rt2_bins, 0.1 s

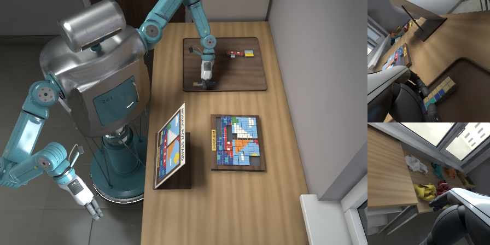R 474 -329 230, 0 0 -100, 100 0 0, 96, tips 15 -12 123, 21 106 124, 4 106 125. L 200 454 10, 0 0 -100, -77 64 0, 9, tips 18 -30 107, 18 -63 108, 7 -44 69. Base. Camera 1015 -354 1299, -45 36 -82, 65 76 -2

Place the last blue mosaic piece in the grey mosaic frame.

0 128 128 128 128 128 128 0 128 128 128 128 128 128 128 128 128 129 127 137 128 128 125 255 128 128 128 128 128 128 128 128 128 128 128 128
